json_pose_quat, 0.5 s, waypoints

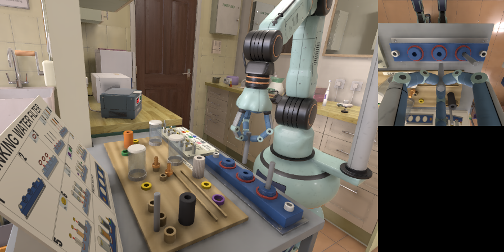R 284 79 166, 0 0 -100, 52 86 0, 9, tips 0 -13 131, 11 6 132, -11 6 131. Base. Camera 719 475 382, -49 -82 -31, -87 50 6
{"arm": {"position": [0.284, 0.079, 0.166], "rotation": [0.001, 0.268, 0.963, 0.002], "gripper": 0.009, "thumb": [0.000, -0.013, 0.131], "index": [0.011, 0.006, 0.132], "middle": [-0.011, 0.006, 0.131]}, "base": [0.000, 0.000, 0.000]}

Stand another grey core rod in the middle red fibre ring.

{"arm": {"position": [0.269, 0.075, 0.137], "rotation": [-0.002, 0.268, 0.963, 0.000], "gripper": 0.000, "thumb": [0.000, -0.009, 0.129], "index": [0.005, 0.003, 0.128], "middle": [-0.005, 0.002, 0.128]}}
